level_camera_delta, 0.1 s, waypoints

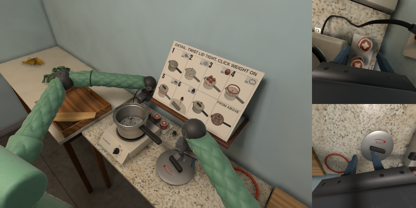R 145 720 437, 0 100 0, -87 0 50, 40. L -81 840 957, -24 95 20, 64 0 76, 78. Camera 1716, 1 66 75, 100 -1 0

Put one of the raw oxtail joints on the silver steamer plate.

R500500500501500499500 L505510500500500500499
